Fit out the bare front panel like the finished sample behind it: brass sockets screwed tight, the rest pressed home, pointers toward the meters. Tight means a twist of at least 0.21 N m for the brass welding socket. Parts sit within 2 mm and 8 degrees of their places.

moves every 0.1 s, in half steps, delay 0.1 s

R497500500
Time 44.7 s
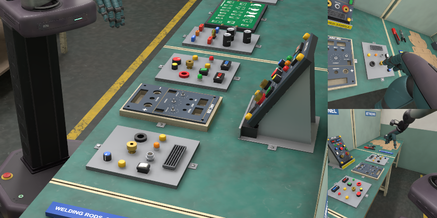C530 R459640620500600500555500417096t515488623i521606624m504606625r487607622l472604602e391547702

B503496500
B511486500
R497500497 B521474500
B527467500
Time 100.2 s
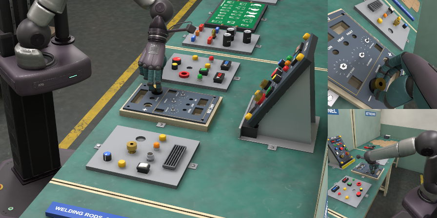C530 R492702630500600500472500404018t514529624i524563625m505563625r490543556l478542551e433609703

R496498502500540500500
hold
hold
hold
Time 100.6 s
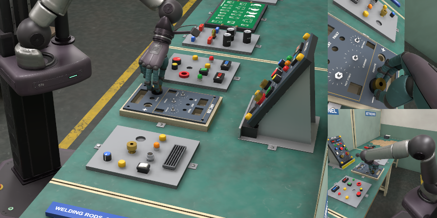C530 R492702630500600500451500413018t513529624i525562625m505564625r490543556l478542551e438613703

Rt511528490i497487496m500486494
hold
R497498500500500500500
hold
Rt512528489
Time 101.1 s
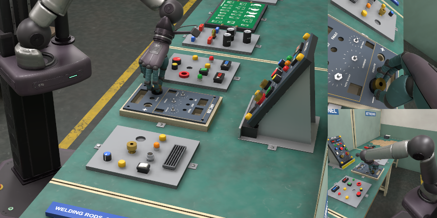C530 R492702630500600500450500413018t513529624i525562625m506563625r490543556l478542551e438613703

hold
Rt511524491i497489496m500488495
Rt504510497i499495498m500495498
R496498502t500499500i500501500m500501500
R496498502500504500500t500497500i500503500m500503500
Rt500496500i500505500m500505500
Rt501493500i499508500m500508500r500500503l500499503
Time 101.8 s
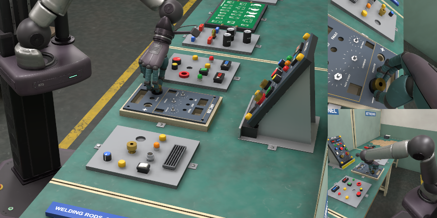C530 R492702630500600500450500414024t513526624i525565625m506566625r490543556l478542551e439613703

Rt501495500i499508500m500505500r500499504
Rt502497500i499504500r500498507l501498506
Rt501500500l500499504
Rr500500503l500500503
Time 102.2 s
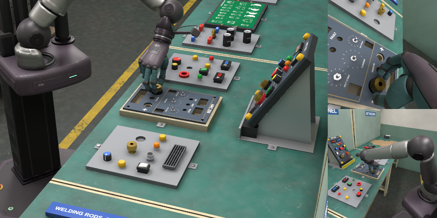C530 R492702630500600500449500414036t514521624i524573625m506572625r490542560l478540554e439614703

R499496501r500500502l500500502
Rr500500502
R497494500
R497488500501498499500r500499501l500500501
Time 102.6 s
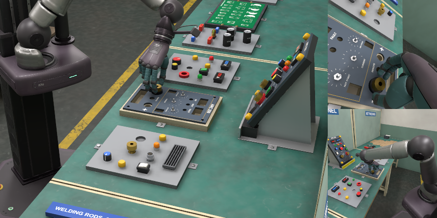C530 R492702630500600500449500414035t515522624i524572625m506572625r490541565l478539558e439613703

R499480501501496499500t500496500i500504500m500504500r500499501
R503472511500484500500t500495500i500505500m500505500
R513468524499468499500
R526474545499448499500
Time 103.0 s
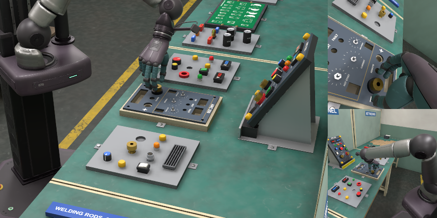C530 R493698631500600500456500410044t514517624i524577625m506576625r490540566l478540559e435611703

R538482561500430500500
R547490575500418500500
R551494582500414500500
R553496586500412500500
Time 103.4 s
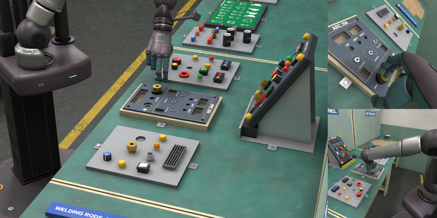C530 R499696640500600500489500401045t514517624i524577625m506577625r490540566l478540559e429607705

R554498588500410500500
R554500588500410500500
R554502585499410499500
R548508577500418497500
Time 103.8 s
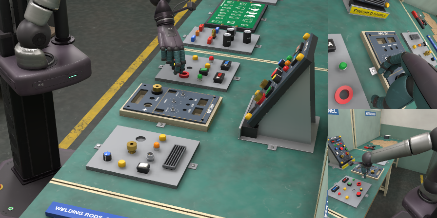C530 R509696656499600500543500410045t514517624i524577625m506577625r490540566l478540559e420602702

R540516563501430499500
R526520545501446499500
R516520527501460499500
R506516514
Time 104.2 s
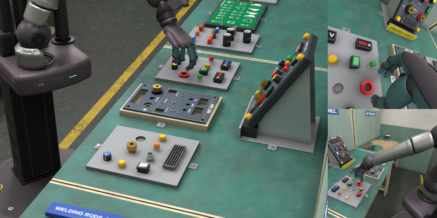C530 R514699664500600500571500429045t514517624i524577625m506577625r490540566l478540559e419601699

hold
R499502501500496500500
R499500501500498500500
hold
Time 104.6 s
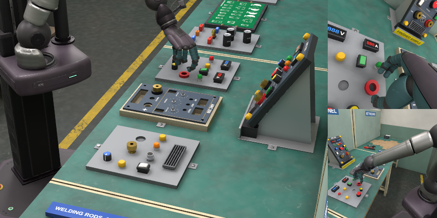C530 R515700665500600500574500433045t514517624i524577625m506577625r490540566l478540559e419601698

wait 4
R497500497
hold
hold
hold
R497514500
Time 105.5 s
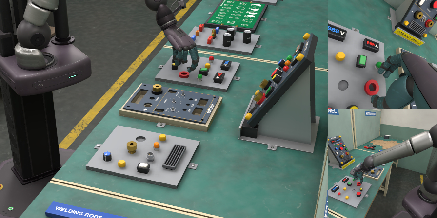C530 R515701664500600500575500433045t514517624i524577625m506577625r490540566l478540559e419601698

R497530500
R497538500
R497536500t501505500i500495500m500495500
R497526500
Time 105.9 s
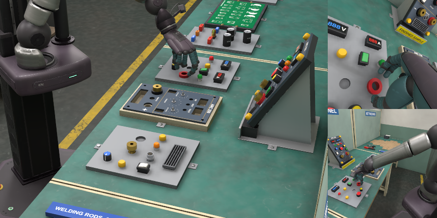C530 R515706664500600500575500433043t515518624i524576625m506576625r490540566l478540559e422602699

R497518500t500505500m500495500
R497510500t500504500i500496500m500495500
Rt500503500i500496500m500495500
Rt500504500i500496500m500495500
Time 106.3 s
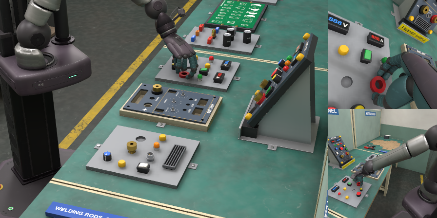C530 R515708665500600500575500433033t515522624i524571625m506570625r490540566l478540559e423603700

Rt500504500i500496500m501500500
R497504500t500502500i500499500m500498499
Rt500505499i499498500m500497499r500501498l501500499
Rt501505499i499498499r500500497l501500497
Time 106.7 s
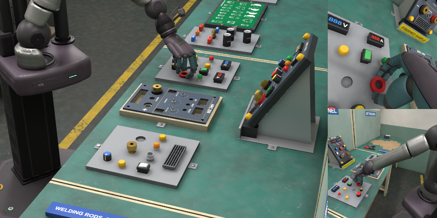C530 R515708665500600500575500433031t515523624i524569626m506569625r490540566l478540559e423603700

Rt501506499i499496499m500497499
R497502500r500500497
R499500499r500500497l500500498
R499496499
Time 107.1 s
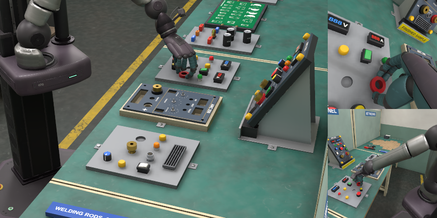C530 R515708665500600500575500433030t515523624i523569625m506567625r490540562l479540556e423603700

R499488499
R497468497t500505499i500498500m500498500r499501499l500501499
R493448490499498499500
R479436467500496500500
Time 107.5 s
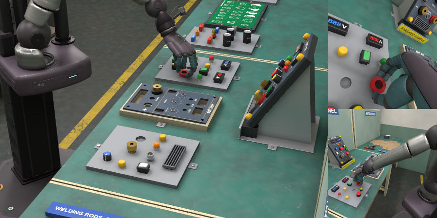C530 R515705664500600500575500433030t515523624i524569625m506568625r490540560l478540554e423603699

R463436437500494500500r500501500
R447450408500494500500l501500501
R437468387500494500500
R431484376500492500500
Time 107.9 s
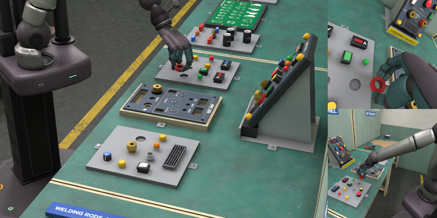C530 R509696654500600500576500436030t515523624i524569626m506568625r490541560l479541554e415598693

R429492371500492500500
R428496370500492500500
R426496372500492500500
R426498372499492499500
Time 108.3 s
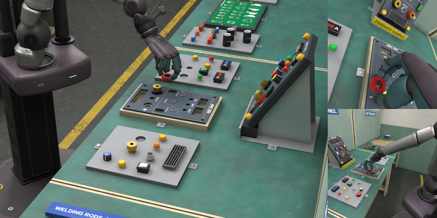C530 R498695634500600500579500439030t515523624i524569626m506568625r490541560l479541555e409596683

R428502373499492499500
R438514388499492499500
R450528411
R466536443
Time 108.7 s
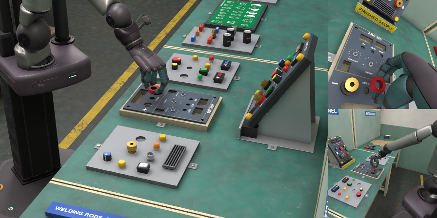C530 R488696615500600500582500442030t515523624i524569626m506568625r490541560l479541555e405596674

R479536469
R490526488500498500500
hold
hold
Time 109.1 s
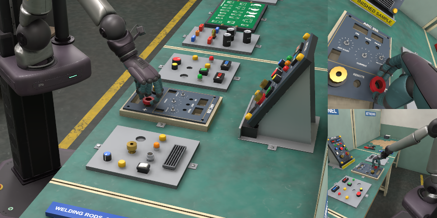C530 R485702609500600500582500443030t515523624i524569626m506568625r490541560l479541555e407597668

hold
hold
R499500501507500510500
R497500500513500521500
R499502499518500528500
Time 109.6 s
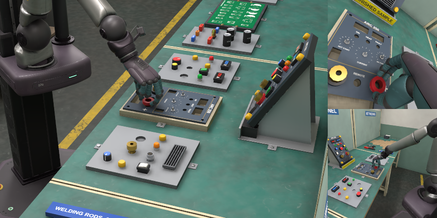C530 R485702609496600503583505444030t515523624i524569626m506568625r490541560l479541555e408597667

R500504497516500527500
R501504496512500517500
R503502497
R503500497503500503500
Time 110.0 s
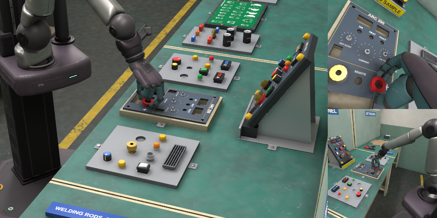C530 R485703609485598510581518445030t515523624i524569626m506568625r490541560l479541555e413599666

R504498496
R501500499497500494500
R496502502491500486500
R493504504487500479500
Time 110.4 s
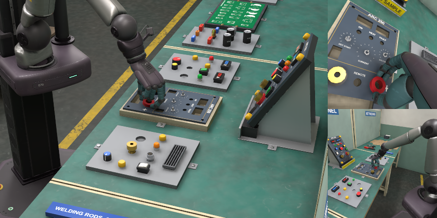C530 R486703609487599510582516445030t515523624i524568625m506567625r490541560l479541555e413599666

R490504504482500475500
R489506506484500476500
R489504506485500481500
hold
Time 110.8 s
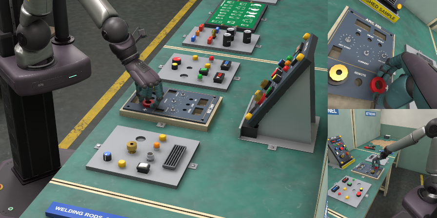C530 R485704609499600501583501444030t515523624i524568625m506567625r490541560l479541555e408597666

R494502503
Ri500497499
hold
Rl500500499
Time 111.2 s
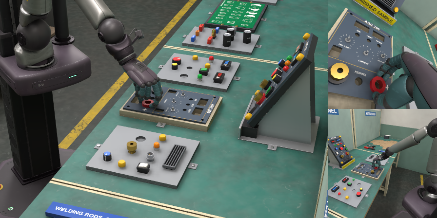C530 R485704609502600499583498444030t515523624i524569625m506567625r490541560l479541555e407597667

Rr500500499
Rt500504500
Rt500501500i500499500m500499500
Rt500499500i500501500m500501500r500500501l500500501
Rt500497500i500503500m500503500
